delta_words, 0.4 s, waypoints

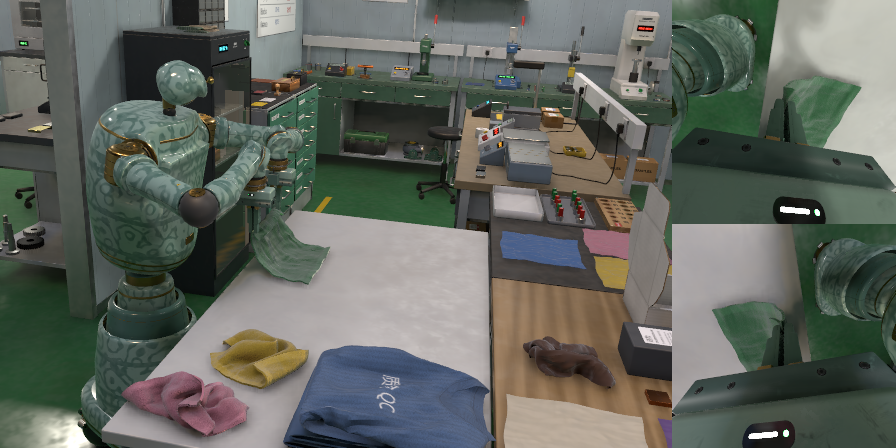R -202 654 1758, 1 100 1, -98 0 21, 4. L -158 656 1980, 0 100 0, 98 0 -21, 4. Base. Camera 1599, 2 34 94, 100 -5 0

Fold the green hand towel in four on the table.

R right 19 down 8 near 7 tipright 1 close 2 L right 20 down 7 near 4 tipright 1 close 2 B500500500
